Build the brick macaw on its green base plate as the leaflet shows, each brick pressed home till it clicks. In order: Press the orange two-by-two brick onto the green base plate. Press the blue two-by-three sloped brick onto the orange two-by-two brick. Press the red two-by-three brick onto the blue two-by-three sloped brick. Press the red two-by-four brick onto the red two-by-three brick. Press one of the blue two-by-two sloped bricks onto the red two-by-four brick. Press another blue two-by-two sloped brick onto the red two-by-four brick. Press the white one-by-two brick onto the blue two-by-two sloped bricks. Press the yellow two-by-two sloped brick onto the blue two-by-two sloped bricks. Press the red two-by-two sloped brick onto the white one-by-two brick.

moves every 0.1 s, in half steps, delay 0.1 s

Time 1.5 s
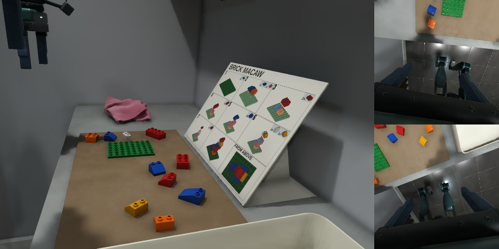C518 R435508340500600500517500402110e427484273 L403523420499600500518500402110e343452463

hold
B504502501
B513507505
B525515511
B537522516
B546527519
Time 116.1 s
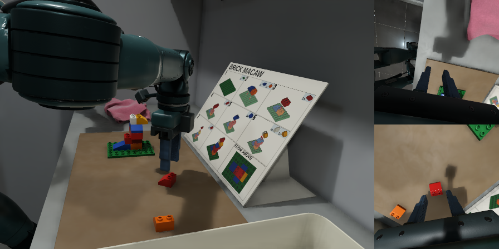C518 R493568381500600500532500595044e471505310 L421549459500600500595500531027e370499513

R500500500
R500502500
R500514500
R499526498500502500500
R499536498
R498536501
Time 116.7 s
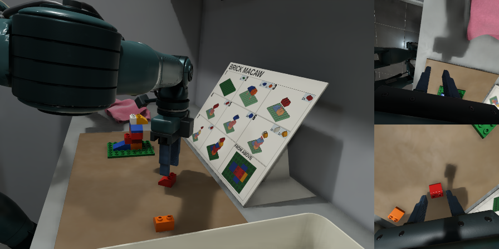C518 R493571381500600500533500594044e471506310 L421549459500600500595500531027e370499513

R498530501
R500520500
R500510500
hold
hold
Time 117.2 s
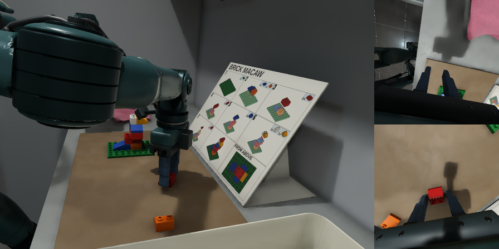C518 R493577381500600500533500594044e471509311 L421549459500600500595500531027e370499513

R500500500500500500460
R500500500500500500460
R500500500500500500460
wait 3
R500500500500500500460
R500500500500500500467
hold
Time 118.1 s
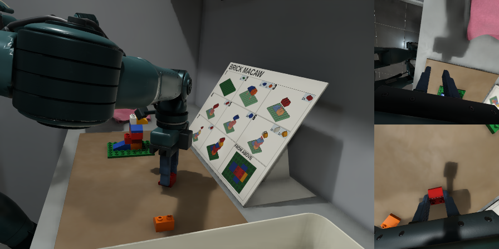C518 R493577381500600500533500594031e471509311 L421549459500600500595500531027e370499513

hold
R498488501
R496474505500498500500
R488456524500492500500
R477444542500484500500
R469438558500478500500
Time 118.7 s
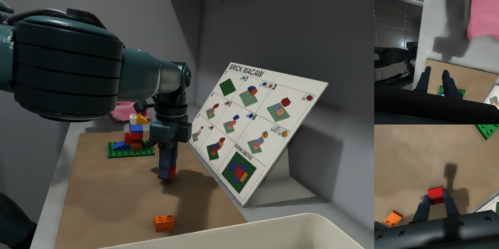C518 R491572383500600500531500595031e472507312 L421549459500600500595500531027e370499513

R465440566500474500500
R463442570500472500500
R461446572500472500500
R459450573500472500500
R458454574500472500500
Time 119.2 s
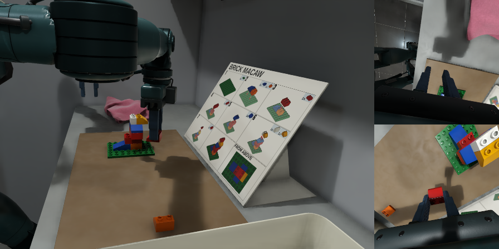C518 R482556401500600500508500600031e473500326 L421549459500600500595500531027e370499513

R459456578500472500500
R459462578500472500500
R461474572501472502500
R467488560501474502500
R479502538502480499500
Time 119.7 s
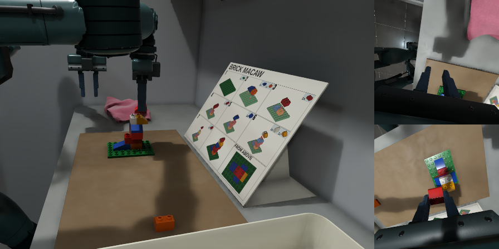C518 R470546421500600500481500598031e471495346 L421549459500600500595500531027e370499513

R490514520502486499500
R498518507
R498514501
R500508500
hold
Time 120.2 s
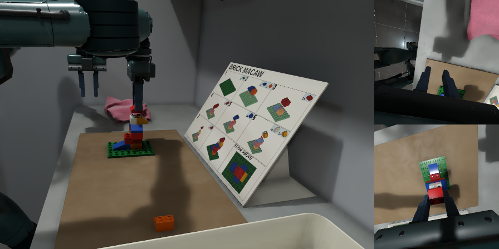C518 R467548426500600500471500596031e469496351 L421549459500600500595500531027e370499513

hold
hold
R500506500
R500512500
R497512500
R496508501
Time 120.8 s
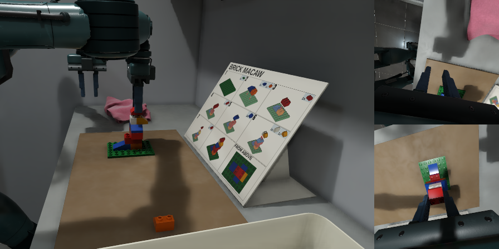C518 R467550426500600500471500596031e469497351 L421549459500600500595500531027e370499513

R499504498
R502502496
R503502500
R502502506
R499506506
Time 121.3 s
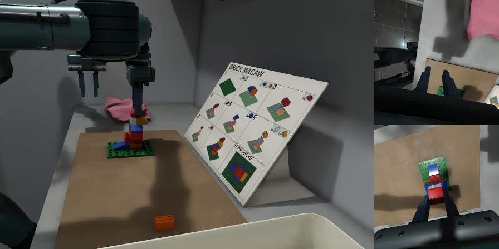C518 R467551426500600500471500596031e469497351 L421549459500600500595500531027e370499513

R498512501
R500516500
R500520500
R497516500
hold
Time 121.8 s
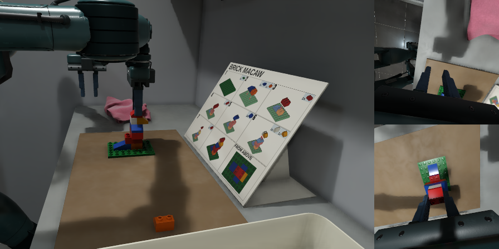C518 R467552426500600500471500596031e469498352 L421549459500600500595500531027e370499513

hold
R500510500
R500502500498500501513
hold
hold
hold
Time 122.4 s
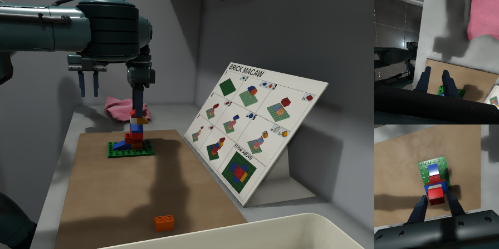C518 R467552426500600500471500596044e469498352 L421549459500600500595500531027e370499513

R500496500
R500486500
R499474496
R496456475
R494444452
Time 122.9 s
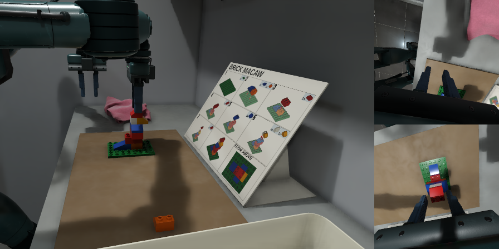C518 R467548426500600500471500596044e469497351 L421549459500600500595500531027e370499513

R490444430
R488454417
R486462408500500500500
R485468406
R487476412
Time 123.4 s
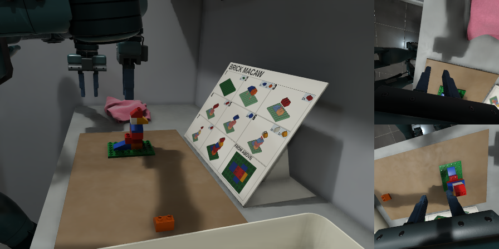C518 R464535405500600501471499596044e472490334 L421549459500600500595500531027e370499513

R488488427
R493500450
R495510474
R497510490
R500504497
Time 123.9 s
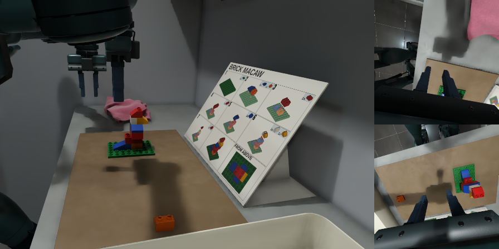C518 R462534391500600500471499596044e472490318 L421549459500600500595500531027e370499513

R502500499499500498500
R500500500
hold
hold
hold
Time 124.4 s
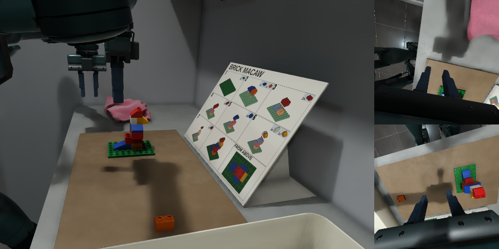C518 R462534391500600500471500596044e472490318 L421549459500600500595500531027e370499513

hold
hold
hold
hold
hold
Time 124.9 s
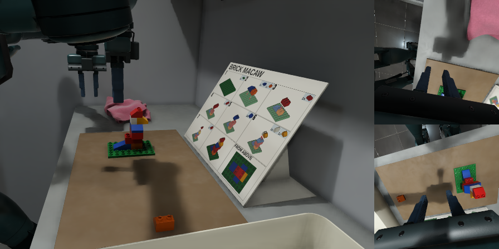C518 R462534391500600500471500596044e472490318 L421549459500600500595500531027e370499513

done
